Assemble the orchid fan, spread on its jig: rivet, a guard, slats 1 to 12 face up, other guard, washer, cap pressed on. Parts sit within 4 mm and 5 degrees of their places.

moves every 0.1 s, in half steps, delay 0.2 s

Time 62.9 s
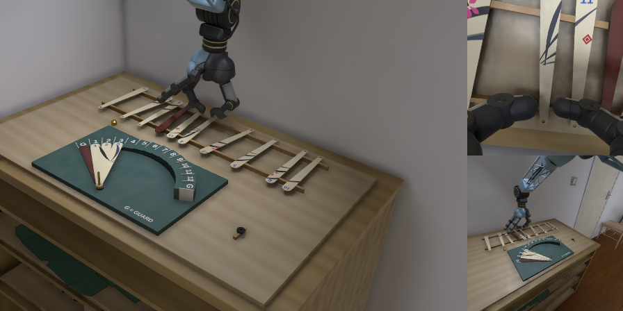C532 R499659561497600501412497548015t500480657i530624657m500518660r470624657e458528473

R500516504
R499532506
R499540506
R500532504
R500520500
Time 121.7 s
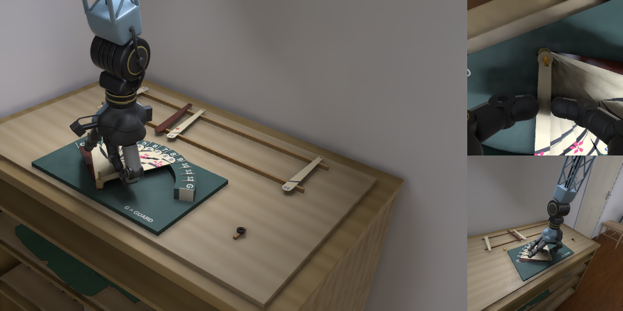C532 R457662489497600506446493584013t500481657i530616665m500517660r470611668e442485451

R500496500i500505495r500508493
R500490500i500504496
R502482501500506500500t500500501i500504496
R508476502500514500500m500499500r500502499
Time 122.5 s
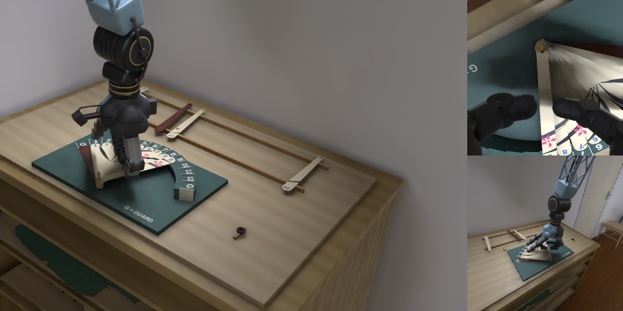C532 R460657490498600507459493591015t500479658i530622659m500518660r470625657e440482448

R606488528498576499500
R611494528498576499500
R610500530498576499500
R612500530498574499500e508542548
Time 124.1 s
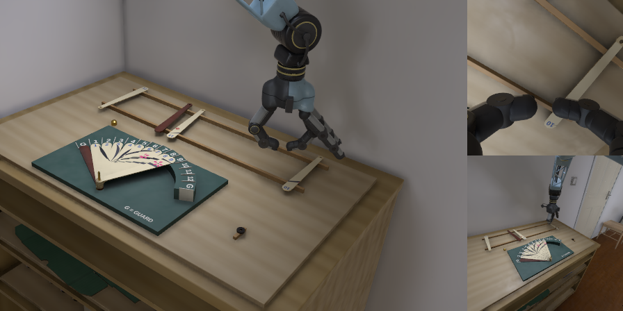C532 R546653513503600499599497488015t500479658i530623658m500518660r470625657e451522477

R565522517501554498500
R541518511501538498500
R522512506501520498500
hold
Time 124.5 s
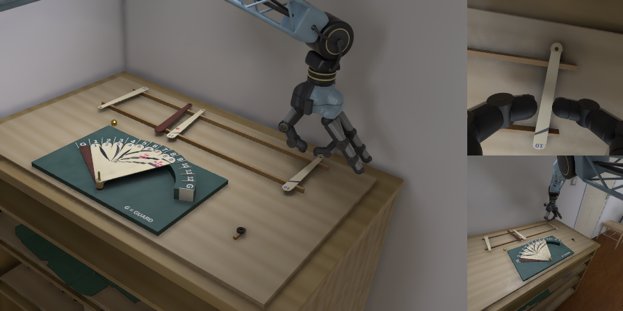C532 R562657517502600498586497448015t500479658i530623658m500518660r470625657e460545476

hold
hold
hold
R499516497
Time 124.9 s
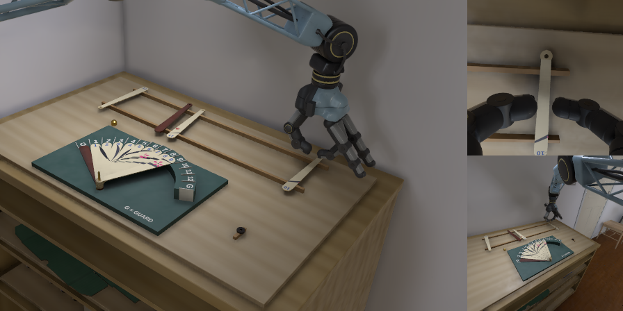C532 R563659517502600498583497444015t500479658i530623658m500518660r470625657e462550476

R498532495
R496538494
R499530497
R498520499
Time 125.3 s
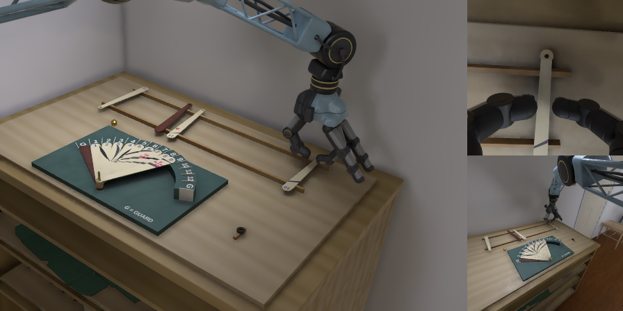C532 R563663517502600498583497444015t500479658i530623658m500518660r470625657e463551476

R500514500t500502500m500498500
R500506500t500505500m500495500
R500502500
R500500500497502496500t500505500m500495500
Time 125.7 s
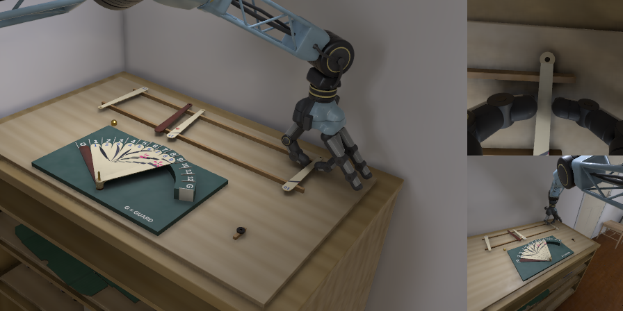C532 R563667517502600498583497444013t500480658i530623658m500517660r470625657e463554476

R500500500496502494500t500500499i500501499m500498499
R497494501496500494500t500502498i500499500m500495497r500497503
R498488499496498494500i500497503r500494505
R496474498497494496500t500503499i500497503m500495498r500494505
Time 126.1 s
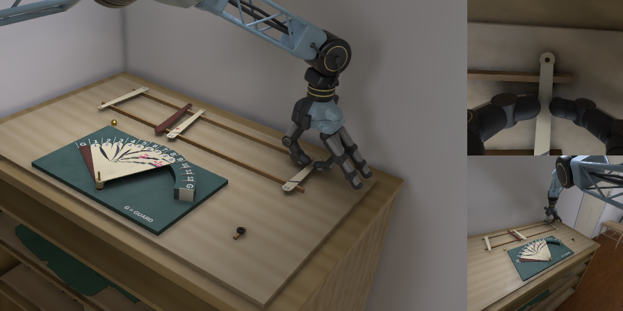C532 R563666517505600496582494443008t500483658i530623659m500514660r470625657e462553477

R490462498499488497500i500498502r500495504
R473454492500468500500r500495504
R450452485499448502500t500503498i500498501r500494504
R427454481499438502500
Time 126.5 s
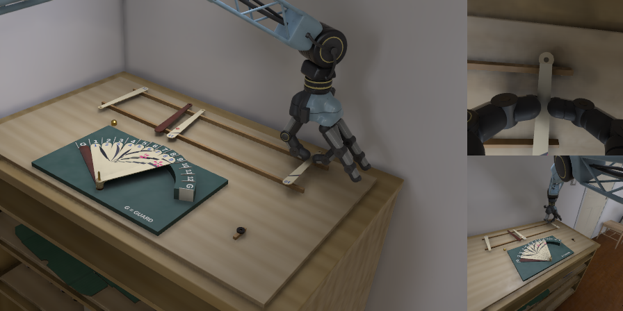C532 R562661516508600496585491449006t500483658i530618663m500513660r470618662e459548479

R414460477499436502500i500498501r500496502e451380492
R400468473499434502500i500495503r500497502e452382484
R393476469499430502500i500494504m500495498e458388471
R388484470501428503500e465398461
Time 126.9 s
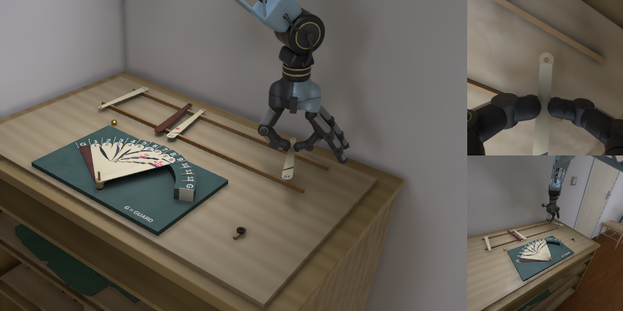C532 R547653512509600499599491489006t500483658i530616664m500513660r470612667e451525478

R387494467500426504500
R387498469498426504500
R389498468498428504500
R389498468499428502500
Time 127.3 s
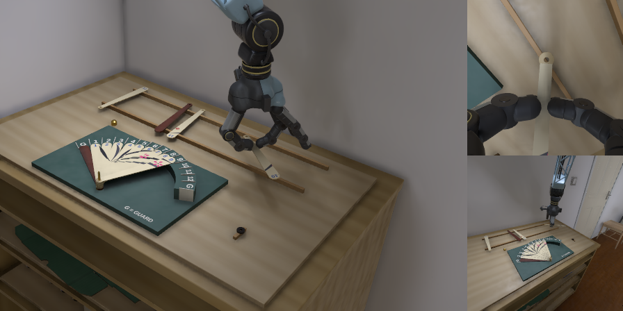C532 R524650506508600504592491539006t500483658i530611668m500513660r470610668e444504471

R389500468499428502500
R388500470498428504500
R388500470498428504500
R391500469498428504500
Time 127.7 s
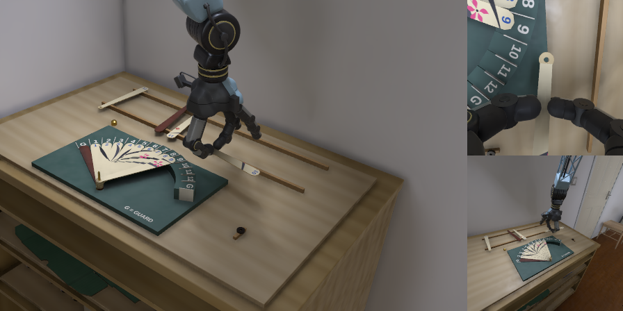C532 R502650500506600506561491579006t500483658i530610668m500513660r470610668e440490461

R389500468499428502500
R388500470499426502500
R390502470498428504500
R402508474498432504500
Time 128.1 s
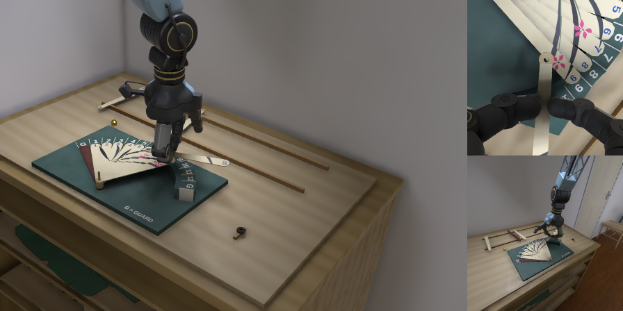C532 R479650493502600507514492599006t500483658i530610668m500513660r470610668e437482452

R418518477499438502500
R443520484501454503500
R467518491501472503500
R489512495499488502500
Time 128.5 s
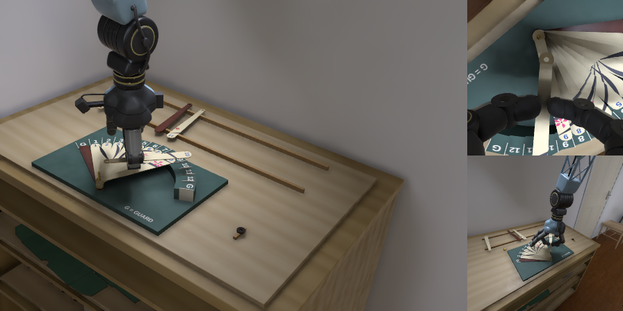C532 R460653488499600507468493594006t500483658i530610668m500513660r470610668e435478447

hold
hold
hold
R500502500500500500500
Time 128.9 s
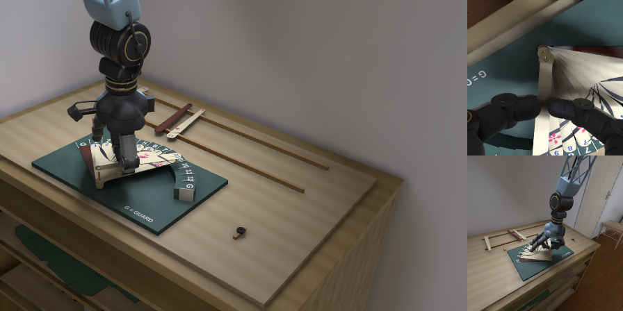C532 R458655488498600506460493591006t500483658i530610668m500513660r470610668e437479447

R498506499
R498510499
R500514500
R500516500
